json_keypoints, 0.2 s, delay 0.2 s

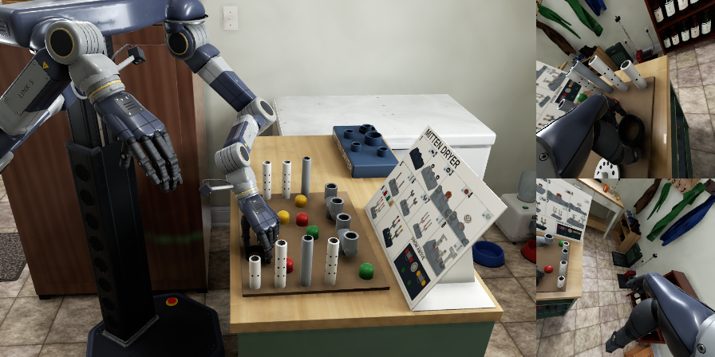R 464 -363 370, 0 0 -100, 100 0 0, 96, tips 15 -12 123, 21 106 124, 4 106 125, -13 107 122, -28 104 102. L 500 -74 26, 0 0 -100, -95 32 0, 45, tips 15 -6 124, 15 -88 125, 6 -44 75, -10 -40 66, -22 -39 60. Base. Camera 1016 -884 756, -45 75 -48, 86 52 1
{"right": {"points": [464.4, -363.0, 490.0, 406.2, -362.9, 370.2, 522.2, -362.8, 369.9], "thumb": [15.0, -12.0, 123.1], "index": [21.1, 105.7, 124.2], "middle": [4.0, 106.3, 125.3], "ring": [-12.5, 106.7, 121.6], "little": [-28.1, 104.4, 102.2]}, "left": {"points": [500.0, -74.1, 146.1, 469.6, -63.4, 26.1, 530.9, -84.4, 26.2], "thumb": [15.3, -6.0, 124.4], "index": [15.0, -88.0, 125.2], "middle": [6.2, -43.7, 74.6], "ring": [-9.8, -40.2, 66.3], "little": [-21.6, -39.0, 60.0]}, "base": [0.0, 0.0, 0.000]}

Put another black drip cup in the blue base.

{"right": {"points": [464.5, -363.2, 489.9, 406.2, -363.0, 370.1, 522.2, -363.0, 369.8]}, "left": {"points": [500.4, -73.8, 144.5, 481.1, -66.9, 24.4, 520.0, -80.3, 24.5], "thumb": [15.3, -13.4, 124.4], "index": [15.0, -76.4, 125.2], "middle": [6.2, -43.5, 75.0], "ring": [-9.9, -40.9, 65.9], "little": [-21.5, -39.0, 60.0]}, "base": [0.0, -0.3, 0.000]}
